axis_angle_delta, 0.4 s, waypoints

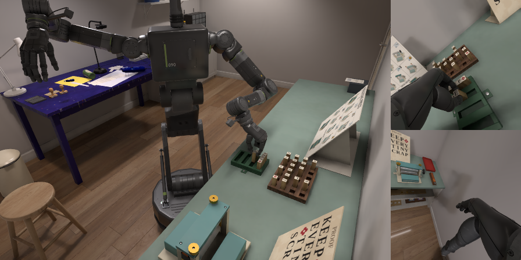R 394 -463 480, 0 0 -100, 100 0 0, 96, tips 15 -12 123, 21 106 124, 4 106 125, -13 107 122, -28 104 102. L 432 280 73, 1 0 -100, -66 -75 -1, 4, tips 15 -33 124, 16 -59 126, 7 -45 63, -10 -43 56, -22 -42 51. Base. Camera 1251 -73 722, -85 10 -52, 13 99 -3

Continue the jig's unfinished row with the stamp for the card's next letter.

right position: 0.0 0.0 0.0
left position: -0.1 0.0 -1.1; rotation: 0.42 -0.91 0.02 0.8; gripper: 0.0; thumb: 0.1 -1.2 -0.4; index: 0.2 1.3 -0.4; middle: 0.0 0.0 0.0; ring: 0.0 0.1 0.0; little: 0.1 0.0 0.1
base: 0.0 0.0 0.0
